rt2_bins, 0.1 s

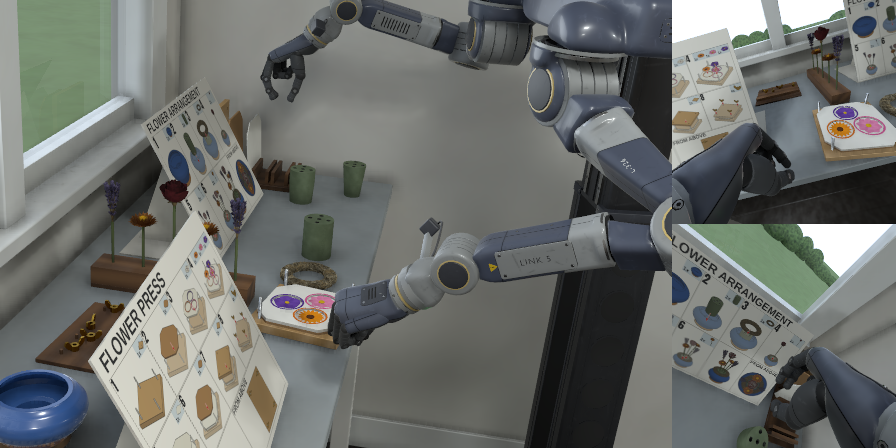R 461 -485 263, 2 -1 -100, 95 -31 2, 22, tips 15 28 124, 24 66 125, 6 65 125, -10 40 66, -22 39 60. L 360 233 72, 4 -40 -92, -100 6 -7, 0, tips 14 -38 125, 16 -55 126, 6 -43 74, -10 -40 66, -22 -39 60. Base. Camera 534 1426 730, -10 -92 -37, -99 8 9

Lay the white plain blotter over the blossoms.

0 133 111 123 127 123 131 196 128 128 128 128 128 128 128 128 128 128 128 128 128 128 128 128 128 128 128 128 128 255 128 128 128 128 128 128 128 128 128 128 128 128 128 128 128 128 128 128
